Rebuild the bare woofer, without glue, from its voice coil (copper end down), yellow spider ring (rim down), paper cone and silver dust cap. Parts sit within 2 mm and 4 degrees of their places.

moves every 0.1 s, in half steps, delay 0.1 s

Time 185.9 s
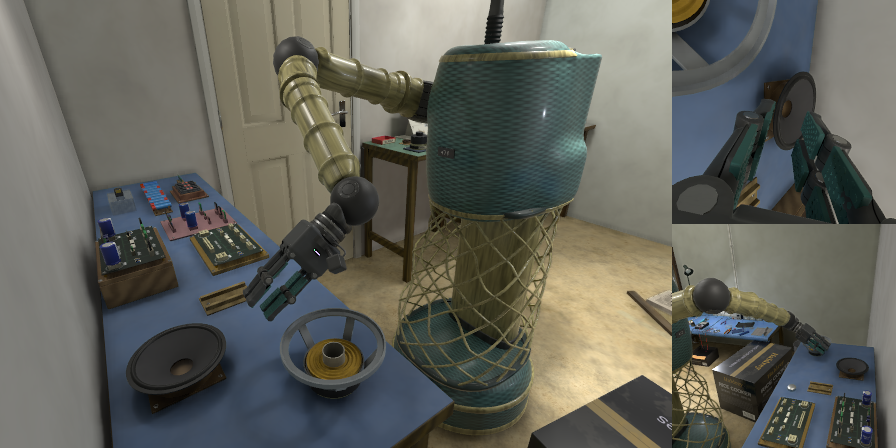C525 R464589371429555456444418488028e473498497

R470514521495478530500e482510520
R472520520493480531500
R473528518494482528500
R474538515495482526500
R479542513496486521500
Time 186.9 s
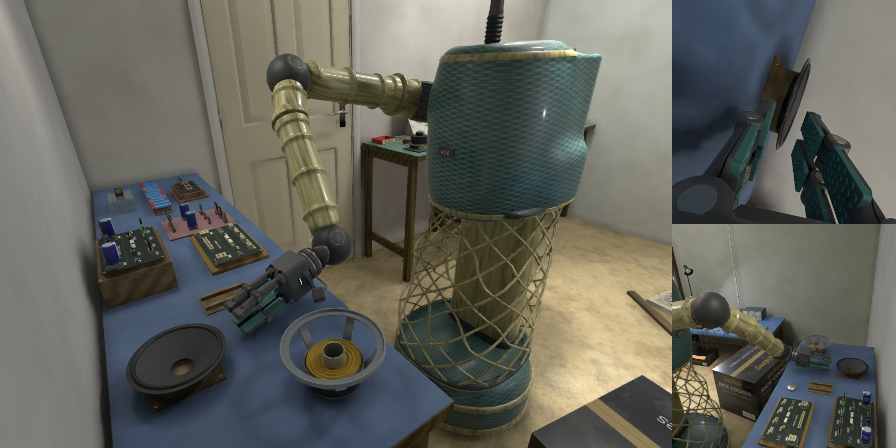C525 R452602378429523433483403484028e467508502

hold
hold
R493500492501500502500
R483502481
R473504472
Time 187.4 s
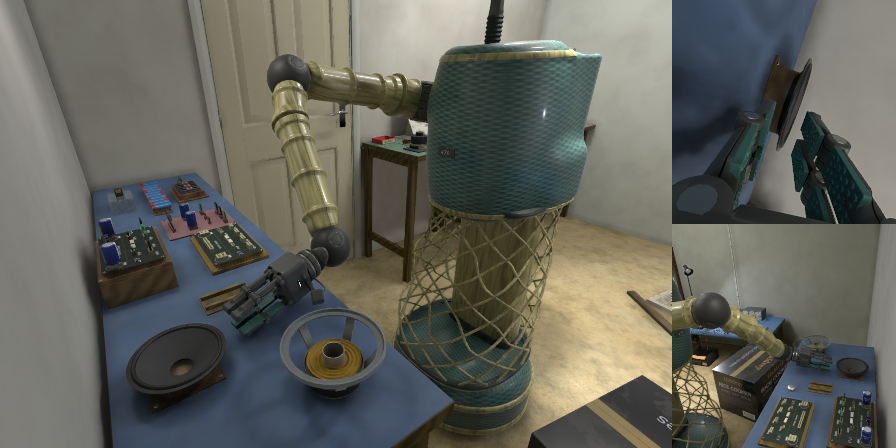C525 R451602377429523433484403484028e467508501

R467506466e504520488
R468506470
R476506478
R485504485
R492502490
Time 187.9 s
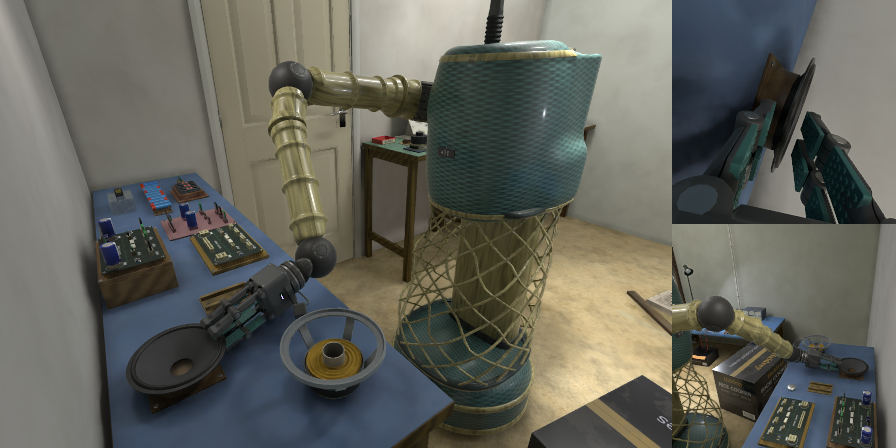C525 R443604369429523433484403484028e469512498

R496502495
hold
hold
R501498502500500500478
hold
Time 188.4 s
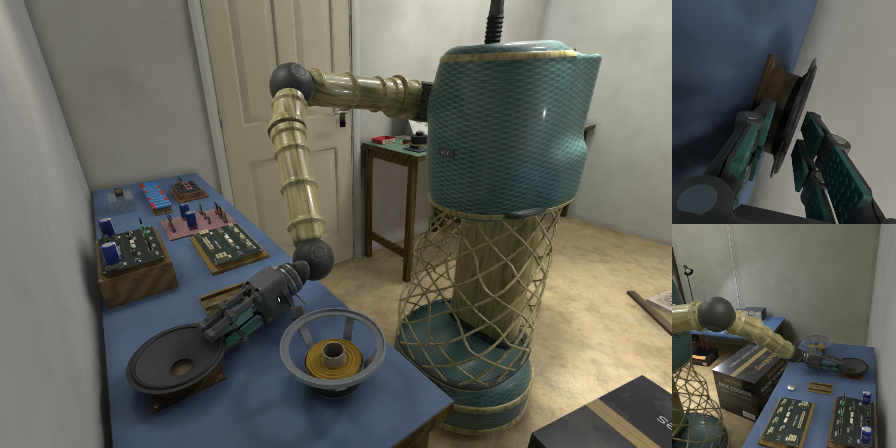C525 R443604368429523433484403484028e469513497

hold
hold
R500498500
R500484500
R500470500500500500497e499482507
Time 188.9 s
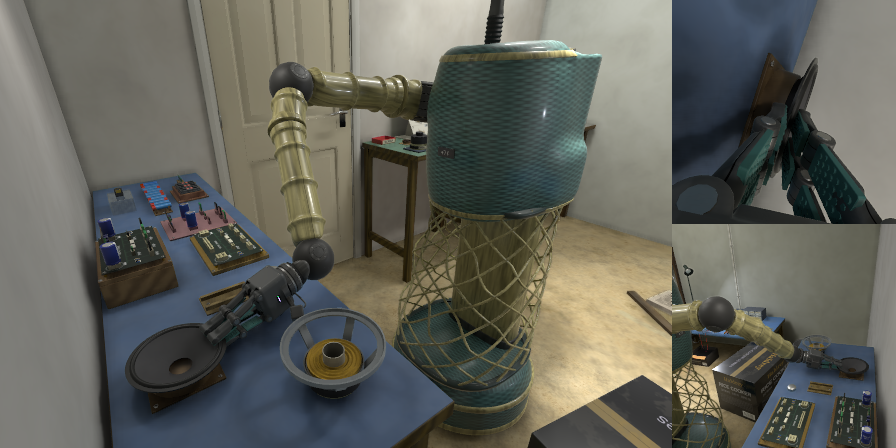C525 R443604369429523433484403484008e469512497

R502464499500500500504e497480510
R502470499
R499480498
hold
hold
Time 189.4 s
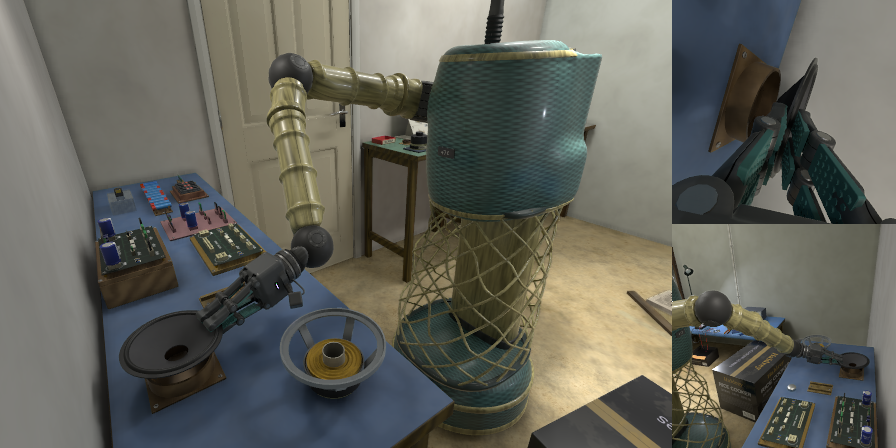C525 R442597368429523433484403484008e469507499

hold
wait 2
R506476500
R515452500
R536442498503500497500e510454504
R559448495505500496500e515454500
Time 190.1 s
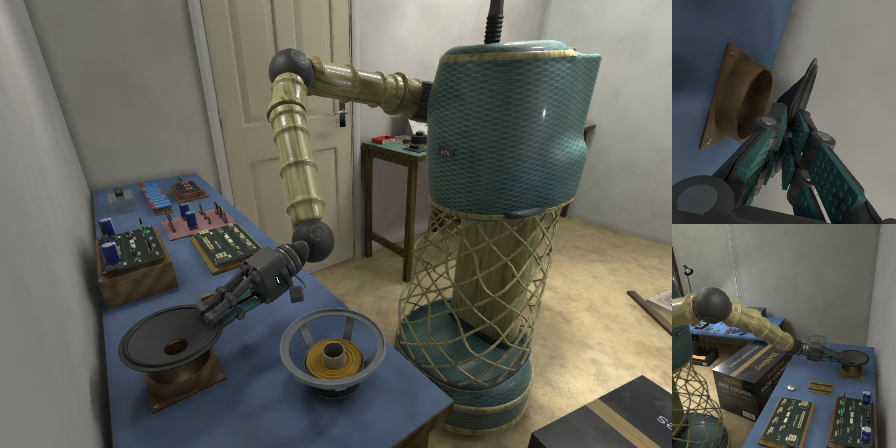C525 R444592368429523433484403484008e470503499

R579466493506500493500e524458486
R598484492507500491500e530466477
R607490491509502490500e532472472
R607492491509500490500e533476469
R605492492509500490500e535476469
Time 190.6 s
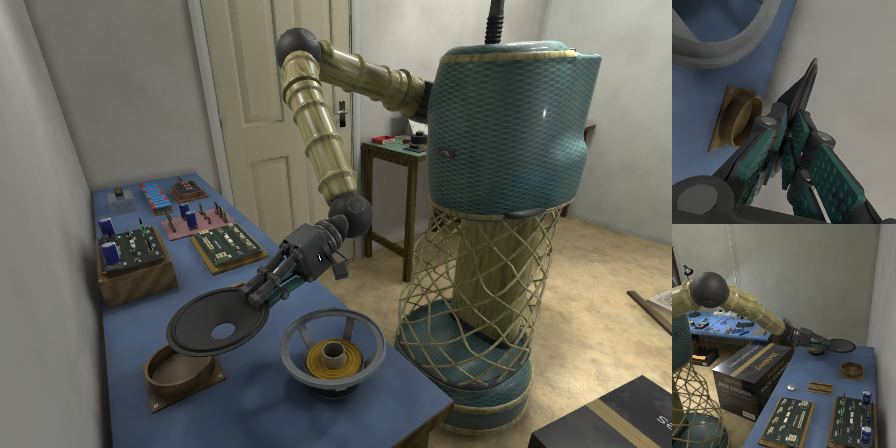C525 R466584367431532435477405478008e476493496

R607492491509500490500e536480468
R607492491509502490500e536482468
R605492492507500491500e536486468
R586498495505500491500e530492473
R568506496506500493500e524498475
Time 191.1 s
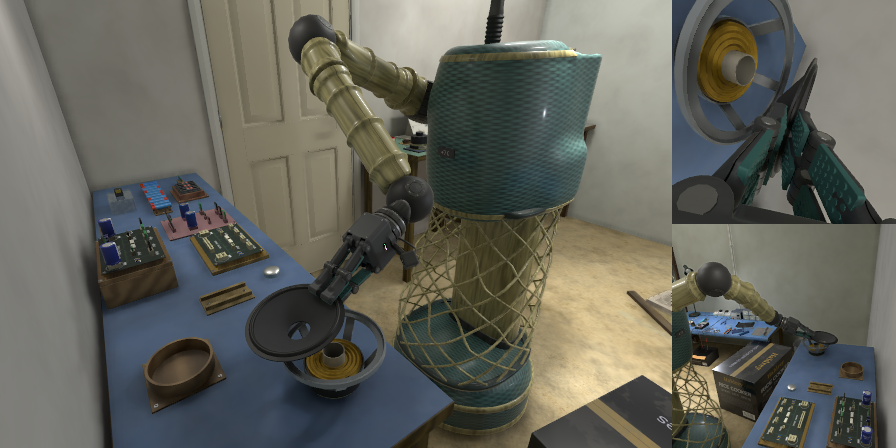C525 R495582365434543438468410471008e486487487

R542508496
R518510497501500497500
R506506500
hold
hold
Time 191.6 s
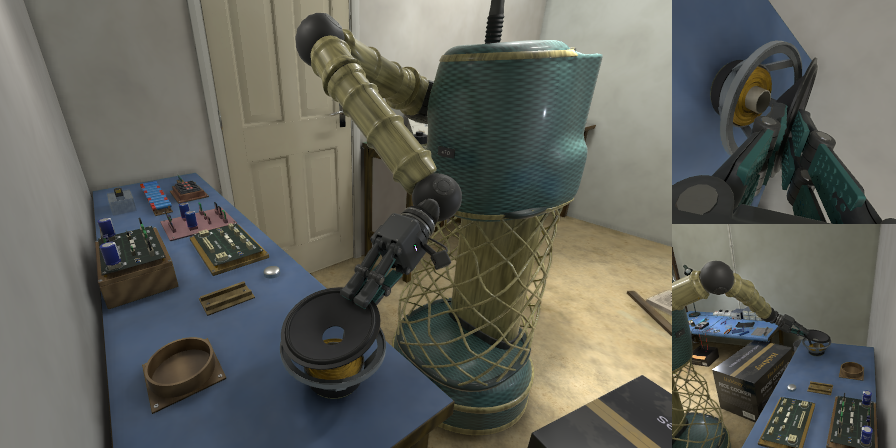C525 R505584364436547439465412469008e490488483

hold
R498510496
R496522495
R498526494
R498524496
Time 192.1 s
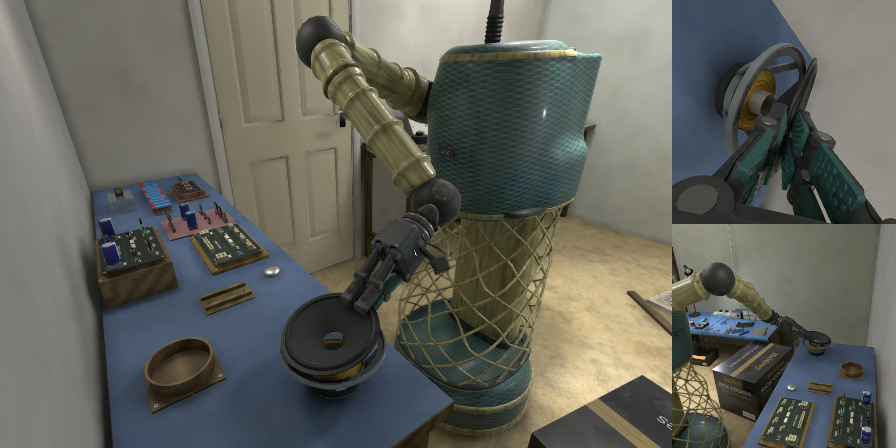C525 R505587364436547439465412469008e490489482

R501518497
R500514500e497516497
R501508502
R502504504
R505500502
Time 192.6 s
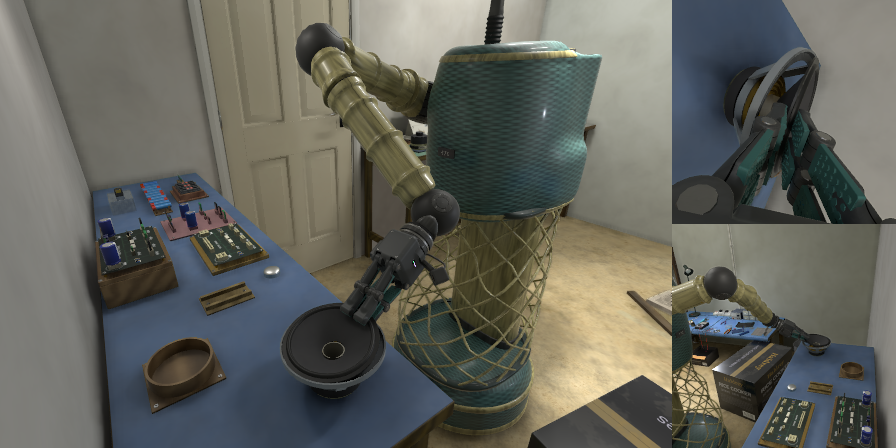C525 R505591363436547439465412469008e490493481

R505502502
R503508501
R498510501
R497506499
R500502500
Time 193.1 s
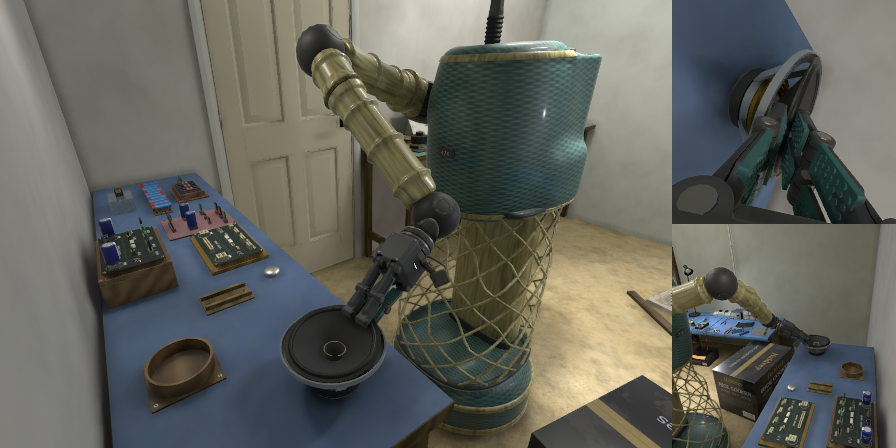C525 R505592364436547439465412469008e490494480

R500502500
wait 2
R499498498
R497494497500500500510
R497494499500500500506
hold
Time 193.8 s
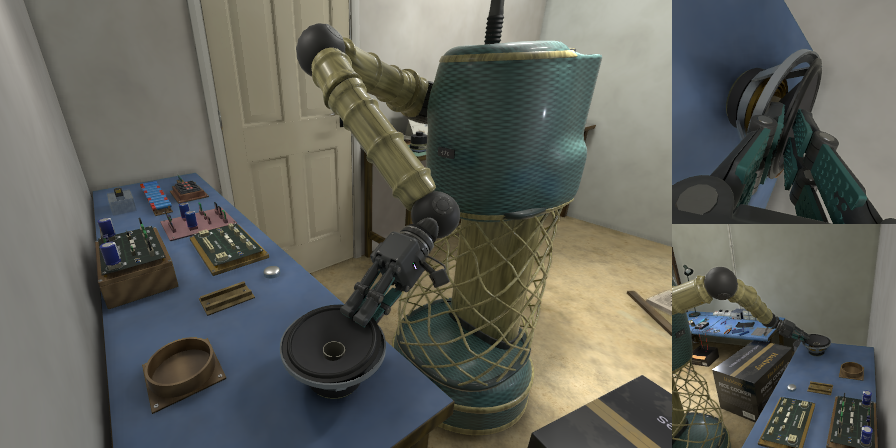C525 R505591363436547439465412469017e490493480

R500502500
hold
R503498501
R506496504
R510494509
R514492514
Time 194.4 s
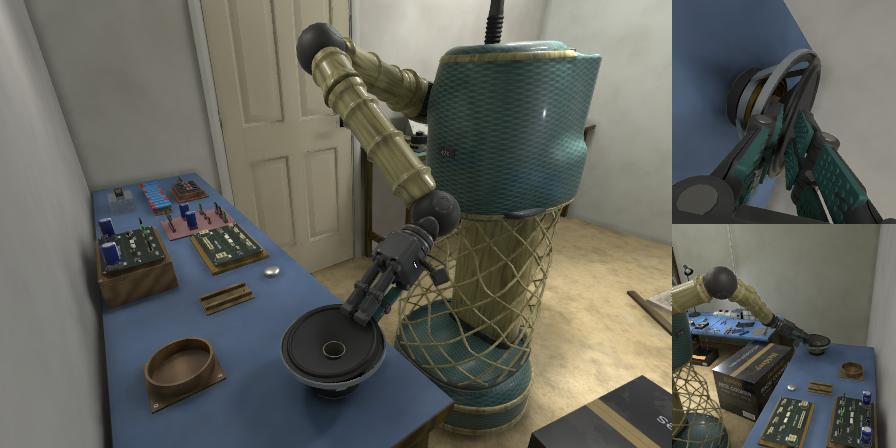C525 R506591364436547439465412469014e490493480

R518490517e498494505
R518490517
R514490514
R513490512
R513484510
